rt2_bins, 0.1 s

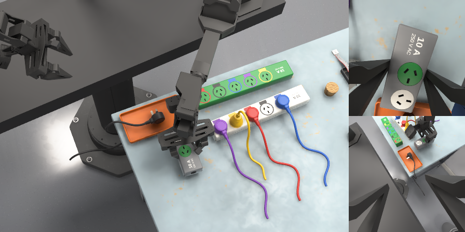R 239 -160 1081, 27 51 -82, 92 -38 7, 66. L 506 50 844, 15 -3 -99, -14 -99 0, 54. Camera 895 -220 2094, -37 21 -91, 46 89 2

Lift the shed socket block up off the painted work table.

0 128 128 128 128 128 128 0 126 129 128 128 128 148 84
